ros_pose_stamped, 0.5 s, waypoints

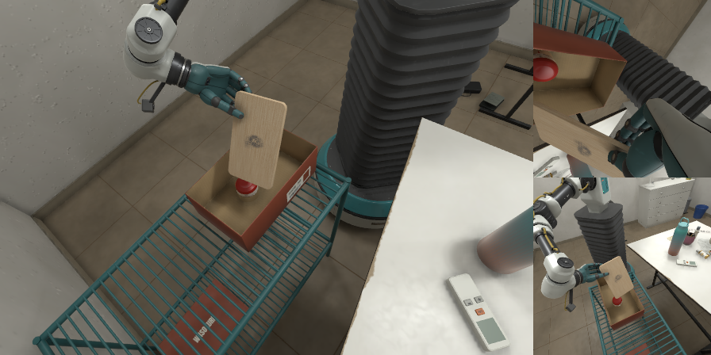R 306 -546 272, 65 70 -29, -70 41 -58, 2, tips 17 26 124, 20 43 123, 5 43 123, -12 47 121, -28 48 109. Camera 774 -502 728, -54 -2 -84, 11 99 -10
pose: {position: {x: 0.3060, y: -0.5463, z: 0.2723}, orientation: {x: -0.539, y: 0.596, z: 0.051, w: 0.593}}
gripper: {position: 0.0025}
thumb: {thumb_x: 0.0168, thumb_y: 0.0256, thumb_z: 0.1235}
index: {index_x: 0.0204, index_y: 0.0432, index_z: 0.1230}
middle: {middle_x: 0.0048, middle_y: 0.0430, middle_z: 0.1231}
ring: {ring_x: -0.0123, ring_y: 0.0471, ring_z: 0.1213}
little: {little_x: -0.0275, little_y: 0.0485, little_z: 0.1094}

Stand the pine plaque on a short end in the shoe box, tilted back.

pose: {position: {x: 0.2986, y: -0.5473, z: 0.2751}, orientation: {x: -0.530, y: 0.602, z: 0.061, w: 0.594}}
gripper: {position: 0.0000}
thumb: {thumb_x: 0.0168, thumb_y: 0.0626, thumb_z: 0.1075}
index: {index_x: 0.0174, index_y: 0.0192, index_z: 0.1070}
middle: {middle_x: 0.0052, middle_y: 0.0340, middle_z: 0.1172}
little: {little_x: -0.0276, little_y: 0.0484, little_z: 0.1094}
